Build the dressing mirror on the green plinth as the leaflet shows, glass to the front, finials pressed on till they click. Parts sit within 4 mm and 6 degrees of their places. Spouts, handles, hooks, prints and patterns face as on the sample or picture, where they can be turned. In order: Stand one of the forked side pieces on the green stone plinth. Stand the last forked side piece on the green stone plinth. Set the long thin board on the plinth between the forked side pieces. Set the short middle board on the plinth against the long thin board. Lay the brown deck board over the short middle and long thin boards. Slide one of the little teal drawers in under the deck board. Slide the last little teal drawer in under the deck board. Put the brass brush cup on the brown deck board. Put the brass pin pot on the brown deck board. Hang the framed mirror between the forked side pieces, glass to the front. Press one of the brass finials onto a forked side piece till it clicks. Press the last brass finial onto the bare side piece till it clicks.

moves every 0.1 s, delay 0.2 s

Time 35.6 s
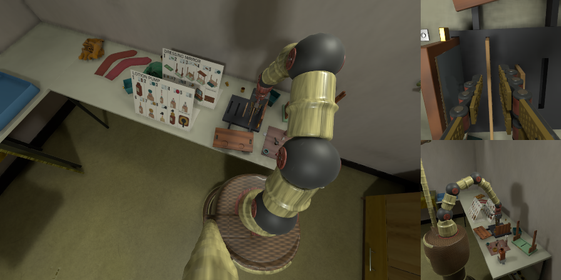C567 R565719391499600500407499537023e556568325 E502567

hold
hold
R501507499
R502516499
R502521499
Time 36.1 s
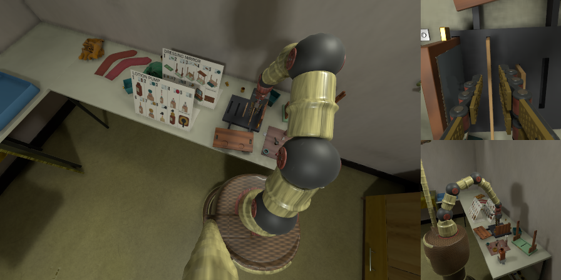C567 R565719392499600500407499537023e556568326 E502567

R501518500
R501517499
R500515498
R500509498
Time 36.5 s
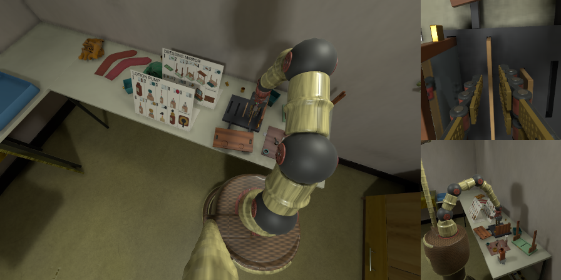C567 R565727392499600500407499537023e557573329 E502567

hold
hold
R500498499500500500477
hold
hold
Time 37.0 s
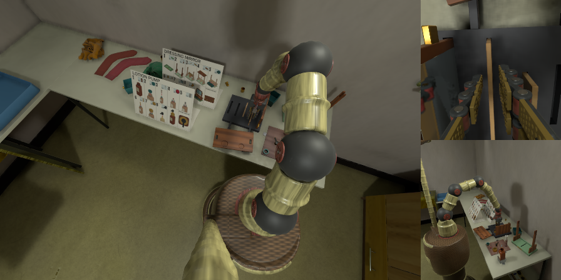C567 R565731391499600500407499537023e557576331 E502567

hold
hold
hold
hold
